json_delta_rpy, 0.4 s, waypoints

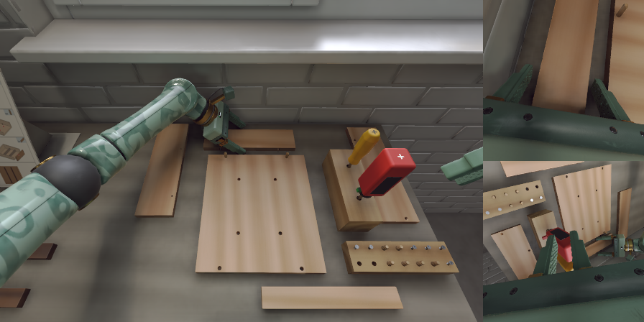R 333 -299 264, 0 50 -87, -2 87 50, 20. L 610 2 20, 5 -67 -74, -100 0 -7, 88. Base. Head 0 55. Camera 172 0 523, 57 0 -82, 0 -100 0

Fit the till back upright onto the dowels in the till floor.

{"right": {"position": {"x": 0.5, "y": -0.3, "z": 0.2}}, "left": {"position": {"x": 0.1, "y": 0.0, "z": 0.2}, "rotation": {"roll": 0.0, "pitch": -0.1, "yaw": 0.0}, "grip": 0.56}, "base": {"forward": 0.0, "left": -0.4, "turn_left": 0.0}, "head": {"pan": -0.1, "tilt": 0.0}}
